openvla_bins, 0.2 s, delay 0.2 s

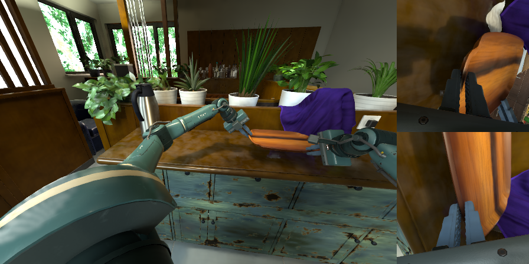R 442 75 520, 8 24 97, 4 -97 24, 8. L 247 8 654, 73 60 32, 68 -59 -45, 9. Head 52 25. Camera 1231, 0 -91 -42

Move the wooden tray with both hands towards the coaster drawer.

117 128 130 128 128 128 0 117 128 129 128 128 128 0 128 128
